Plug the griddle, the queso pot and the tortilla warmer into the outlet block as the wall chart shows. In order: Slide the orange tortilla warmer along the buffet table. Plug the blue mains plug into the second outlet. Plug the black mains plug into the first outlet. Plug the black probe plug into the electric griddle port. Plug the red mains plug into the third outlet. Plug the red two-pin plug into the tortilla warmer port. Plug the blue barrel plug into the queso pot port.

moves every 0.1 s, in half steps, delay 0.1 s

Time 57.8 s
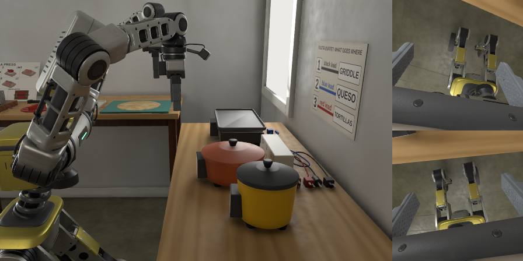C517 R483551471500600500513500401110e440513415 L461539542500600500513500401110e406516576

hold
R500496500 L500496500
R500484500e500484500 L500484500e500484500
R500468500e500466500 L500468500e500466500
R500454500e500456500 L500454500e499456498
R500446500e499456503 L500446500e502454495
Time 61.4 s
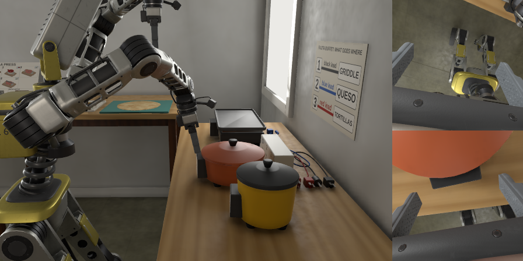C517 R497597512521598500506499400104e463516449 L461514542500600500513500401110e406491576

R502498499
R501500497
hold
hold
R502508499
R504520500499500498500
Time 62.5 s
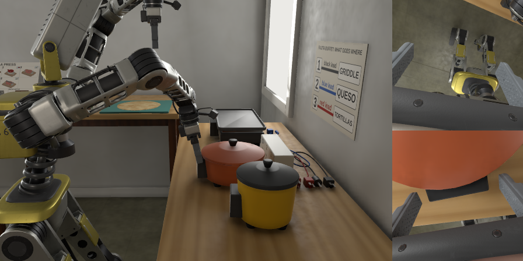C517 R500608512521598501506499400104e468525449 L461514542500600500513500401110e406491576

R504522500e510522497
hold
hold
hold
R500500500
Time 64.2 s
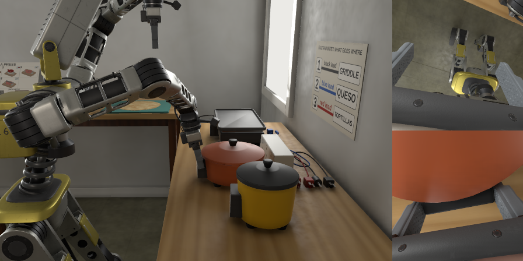C517 R501612512521598501506500400080e469528449 L461514543500600500513500401110e406491576

R471500490500508500500
R458500487500510500500
R450500484499510503500
R447500483499510503500
R450500484
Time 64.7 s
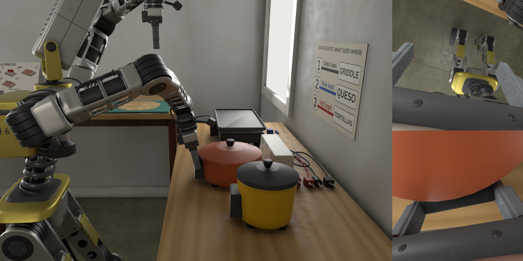C517 R497612510523597502505500400081e468524447 L462514543500600500513500401110e406491576

R459500489
R469500491
hold
hold
hold
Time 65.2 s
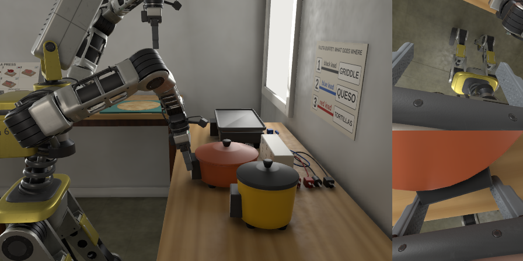C517 R492612509523597501502501400081e468523447 L462514543500600500513500401110e406491576

hold
R476500496498506505500
R467500496498510505500
R461500497497512504500
R464500495496508502500
hold
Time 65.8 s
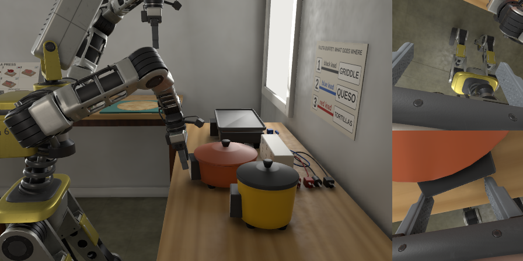C517 R487612509522598499497500400069e467522448 L461514543500600500513500401110e406491576

R496500497501500502500
hold
R498500501
R500500500
R495500503500504500500
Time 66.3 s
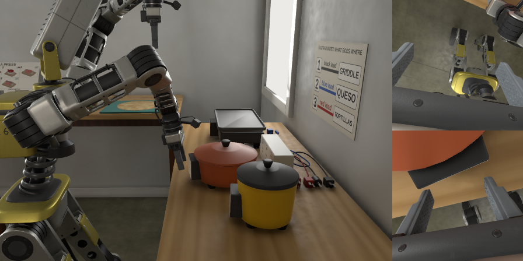C517 R485612508521598499496500400068e467521447 L461514542500600500513500401110e406491576

R487500504500508500500
R480500505500510500500
R480500505500510500500
R487500504
R495500503500502500500
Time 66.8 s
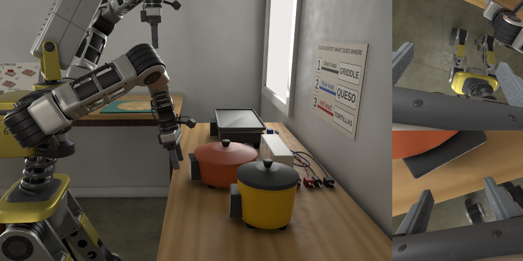C517 R481612509521598497488500401068e465520450 L461514542500600500513500401110e406491576

hold
hold
R502500499500500500532
hold
R500500500
hold
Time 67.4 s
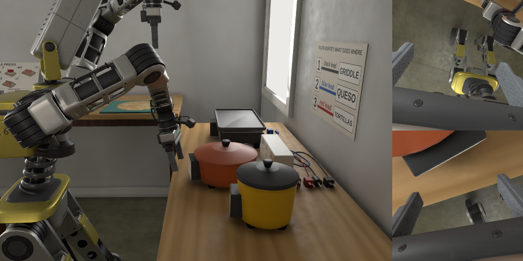C517 R481612509521598497488500401100e465520450 L461514542500600500513500401110e406491576

R498496501
R498490501
R498480501
R494462501
R491446500
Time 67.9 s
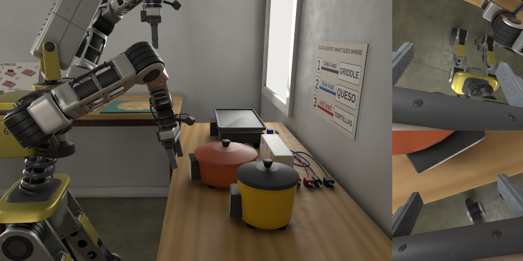C517 R480607510521598497488500401100e465518449 L461514542500600500513500401110e406491576

R492438502
R494444501
R496460500
R496478500
R498490501
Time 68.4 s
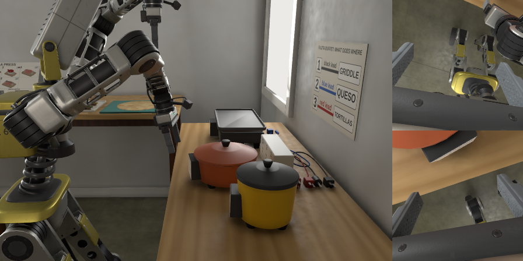C517 R479595510521598497488500401100e462512445 L461514542500600500513500401110e406491576

hold
hold
hold
R510510497501494493503
R522522494499486485500
R538538491499476471500e492492511
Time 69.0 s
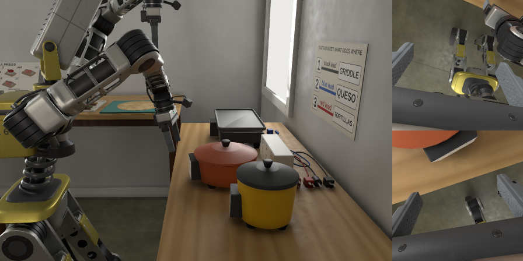C517 R480596509525597498491501400103e462512446 L461514542500600500513500401110e406491576

R553550490500470462500e491496518
R552556493501472466500e510520511
R547558495501480475500e529546499
R538554500500490487500e533556495
R530546501500496496500e524550499
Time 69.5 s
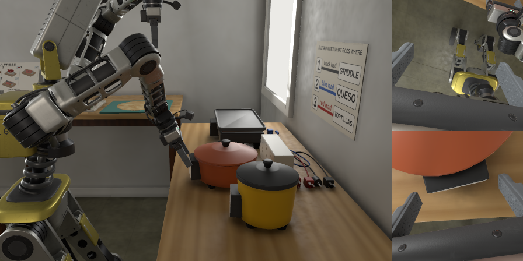C517 R492610508549587506513500401103e466519447 L461514542500600500513500401110e406491577

R520532504e515534499
R512518503e512524497
R504508500e507514497
R502502499
R500500500
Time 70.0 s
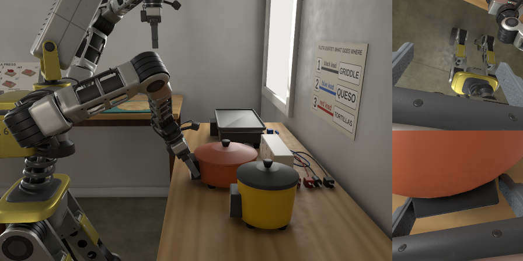C517 R496616508549587507514500401103e469525447 L461514542500600500513500401110e406491576

hold
R500500500500500500463
hold
hold
hold
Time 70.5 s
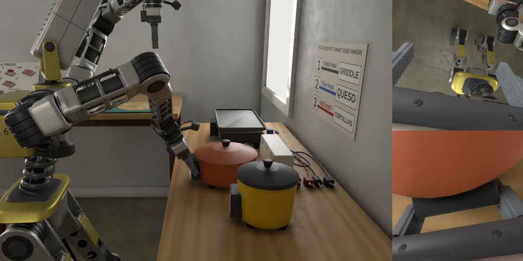C517 R496616508549587507514500401080e469525447 L461514542500600500513500401110e406491576

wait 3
R497500499
R495500498
R488498495
R480498492
R475498490
R472496489
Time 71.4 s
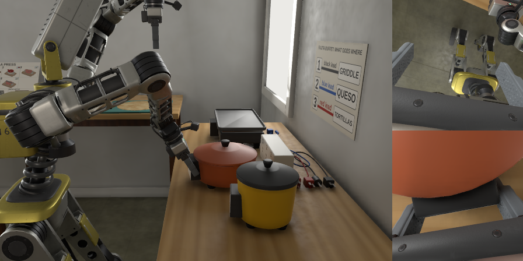C517 R496616508549587507515500401080e469524446 L462514543500600500513500401110e406491576

R472496489
R473496491
hold
hold
hold
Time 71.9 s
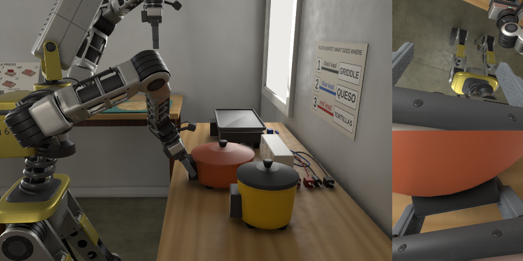C517 R493616507549587508516500401080e468523446 L462514543500600500513500401110e406491576

hold
R484496494
R479496494
hold
hold
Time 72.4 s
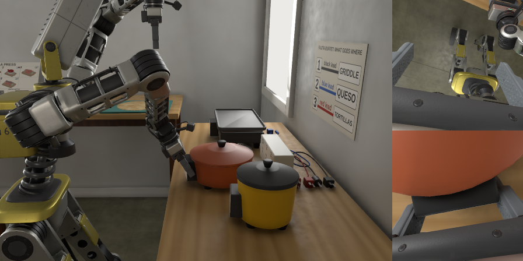C517 R492616506549587508515500401080e468523446 L462514543500600500513500401110e406491576

hold
hold
R489496496500504500520
hold
hold
hold
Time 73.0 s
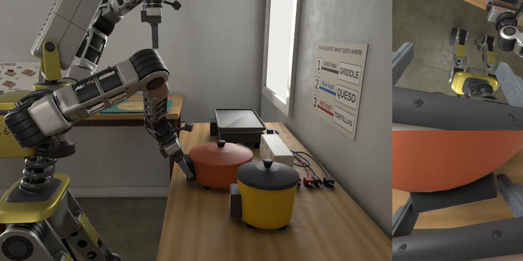C517 R490616506549587507514500401100e468523446 L461514542500600500513500401110e406491576

hold
R503502501500500500500
R503498501500498500500
R498482501
R494462501500498500500
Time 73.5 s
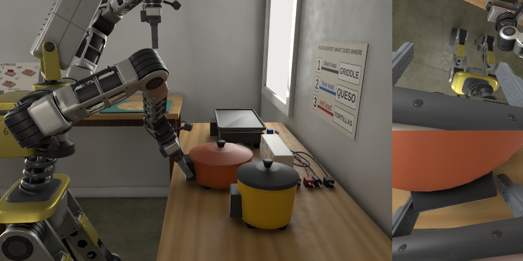C517 R491615506549587507514500401100e468522446 L461514542500600500513500401110e406491576

R486442498
R480430496
R480440496
R488462499
R496482500
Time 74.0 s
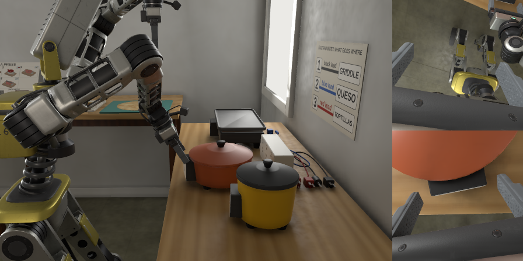C517 R486601505549587508515500401100e464513441 L461514542500600500513500401110e406491576

hold
hold
hold
R500486500
R500466500
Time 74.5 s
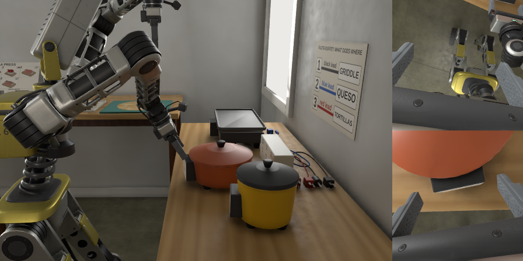C517 R486598505549587507515500401100e464512440 L461514542500600500513500401110e406491576

R500440500
R500424500e480464477
R500434500e481468480
R502454499e487482486
R501478502e495492494
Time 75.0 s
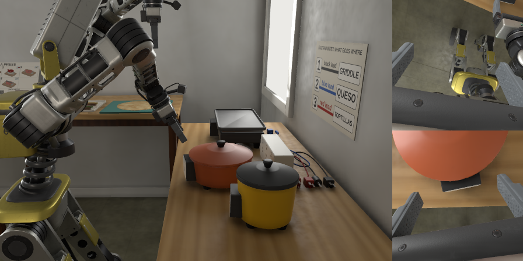C517 R486583505549587508515500401100e460505435 L461514542500600500513500401110e406491576

hold
hold
R500502500
hold
B500500503
B501500508
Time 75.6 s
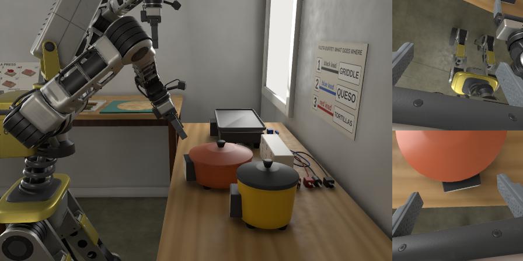C517 R486582506549587508515500401100e460505435 L461514543500600500513500401110e406491577

R500500500 B502500514
B502500520
B503500526
L498500501 B503500531
B504500537
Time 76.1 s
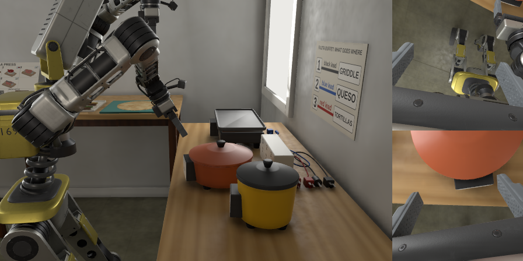C517 R485582513548587511522500402100e463505440 L458514548500600500520500402110e401491578

B505500542
R499500503 B506500547
B506500552
B506501557
L498500501 B506501561
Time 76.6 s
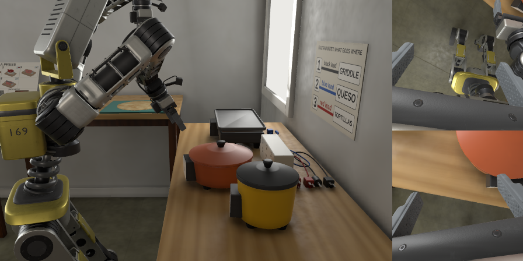C517 R480582533545587520541500409100e473505459 L446514562500600500539500408110e384491580

B507501565
B508500569
B508500572
R500500500500498500500 B508500575
B509501578
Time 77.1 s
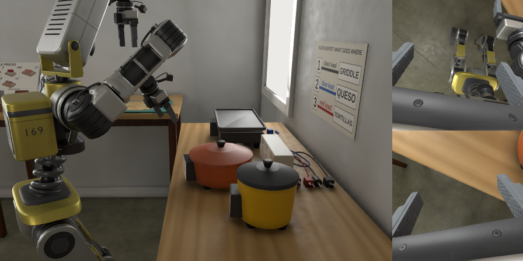C517 R467582558538587531563500423100e479505484 L426514577500600500561500421110e361491578

B509501581
B509501583
L498500501 B509501584
B510501585
B510500586
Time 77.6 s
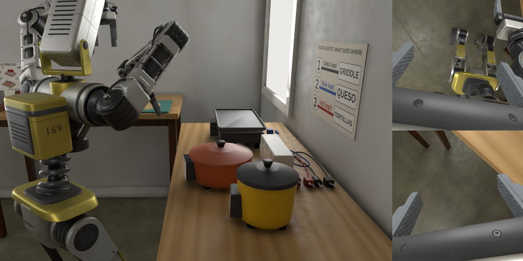C517 R443582581527587542584500446100e478505515 L399514587500600500583500444110e337491569

L500500500 B509500587
B509501587
B510501586
R498500501 B510501585
B509501584
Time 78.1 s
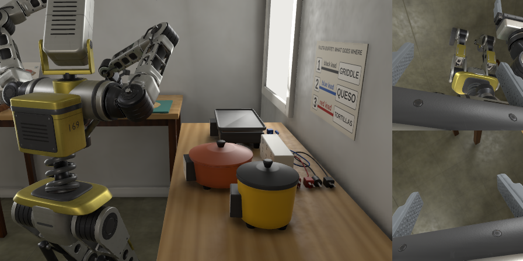C517 R412582597512587548597500476100e467505545 L368514588500600500596500473110e315491551

B509501582
B509500580
B509500578
B508501576
B508501573
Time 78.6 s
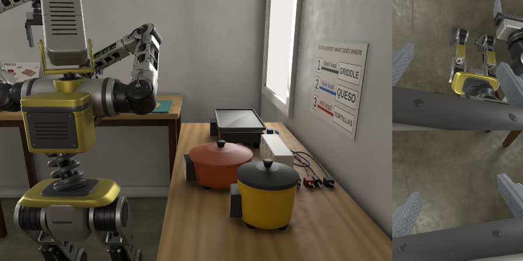C517 R381582602497587549600500506100e448505568 L342514580500600500600500503110e302491529

B508501569
B507500565
R503500501 L503500501 B506500561
B506500557
B506500552
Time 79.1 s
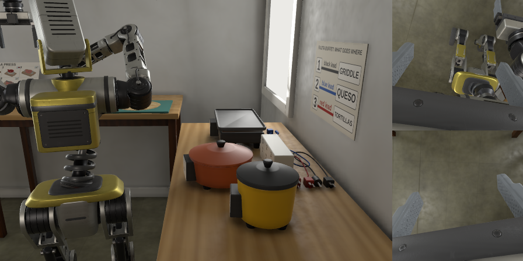C517 R356582599486587547596500530100e429505582 L322514568500600500596500527110e296491509

B506500547
B505500542
B504501537
B503501531
B503500525
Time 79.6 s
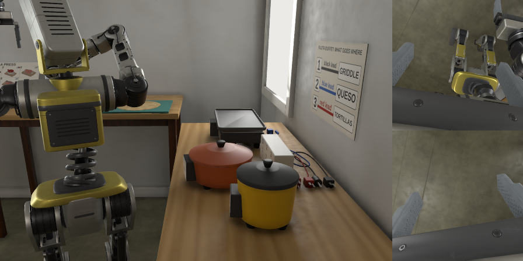C517 R340582594479587545590500544100e415505589 L312514559500600500591500541110e295491496

L501500502 B502500520
R503500501 B502500515
R503500501500502500500 L501500502 B501500509
B500500502
B501500496
